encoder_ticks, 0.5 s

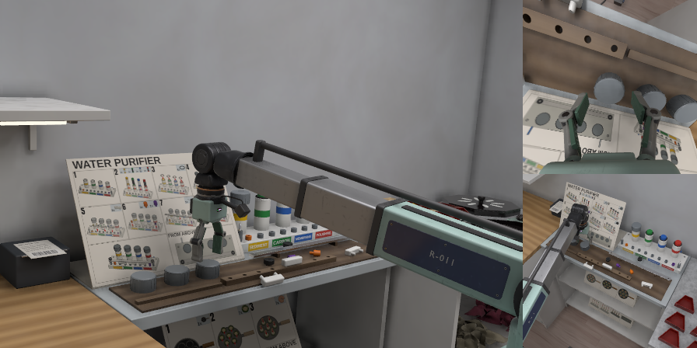R joints -11 98 153 153 0 -98 -9, 794 148 61, 0 0 -100, -34 94 0, 70. Torso joints 546. Base. Camera -327 943 495, 75 -64 -17, -64 -77 6
1920,3168,153,153,2049,930,1950,70,546,0,0,2048

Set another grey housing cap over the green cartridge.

1921,3142,151,151,2049,956,1950,70,546,0,0,2048
